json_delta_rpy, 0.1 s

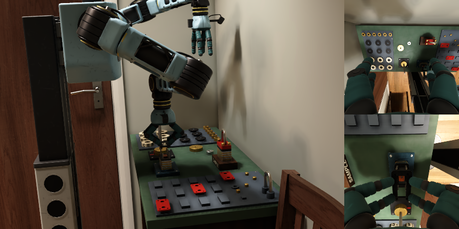R 255 16 891, 0 -1 -100, -100 0 0, 24, tips 19 -20 109, 19 20 109, -19 20 109, -19 -20 109. L 441 217 1193, 0 0 -100, 0 -100 0, 112, tips 19 66 131, 19 -66 131, -19 -66 131, -19 66 131. Base. Camera 99 -1387 1305, 13 97 -21, 99 -14 -5

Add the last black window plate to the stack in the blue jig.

{"right": {"position": {"x": -0.1, "y": 0.4, "z": -0.1}, "grip": 0.08}}
